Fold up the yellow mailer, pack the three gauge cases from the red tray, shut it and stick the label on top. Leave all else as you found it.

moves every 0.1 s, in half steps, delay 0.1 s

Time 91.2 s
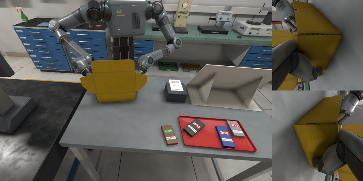C542 R445640397508572431599500511004t514536622i524556622m506557623r486558620e365570487 L503641404513571431598500518004t515461622i525441623m506440624r486439621e582598502

Rr500497499
Rt506527488i499493497m500497498
Rt505523491i500495498m500498499r500498500
R499538498t505520492i500497498m500499499r500499500
R499536498t505518494i500498499m500500499
Rt505517494i500499499m500501500r500501500
Rt504516495i500499500
R497534499t504516495
R497526499t504515495i500499500r500499500
R497516499
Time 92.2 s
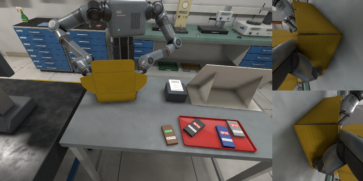C542 R445640397508572431599500511006t514535622i524557622m506558622r486558621e365570487 L503641404513571431598500518004t515461622i525441623m506440624r486439621e582598502

Ri500499500
R499516498t504514496i500499500r500501500
Ri500500499
hold
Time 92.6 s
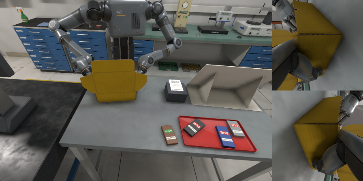C542 R445640397508571430599500511006t516535622i524557623m506558622r486558621e365570488 L503641403513571431598500518004t515461622i525441623m506440624r486439621e582598502

Rr500499500
Ri500500501 L501510493e474532532
Le450552548
Ri500499500 L499510494i499511496m500506498e436558555
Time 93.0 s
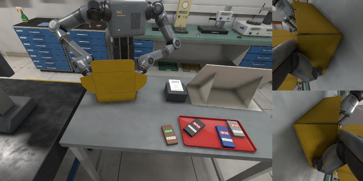C542 R445640397508570429599500511007t516535623i525558622m506558622r486558621e365571488 L503641403513571431598500518004t515461622i525441623m506440624r486439621e581600503

Le429554555
Rr500501500 Le422550554
Le414544551
Lt505469484e409536547
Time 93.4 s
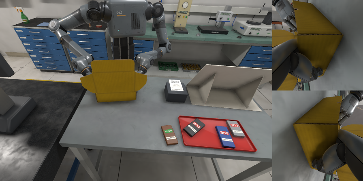C542 R445640397508570429599500511006t516535623i525558622m506558622r486558621e365571489 L504641403513571431598500518004t515461622i525441623m506440624r486439621e567611513

Rr500499500 L496510493e403528543
Le417518536
R500518500 L500510496
hold
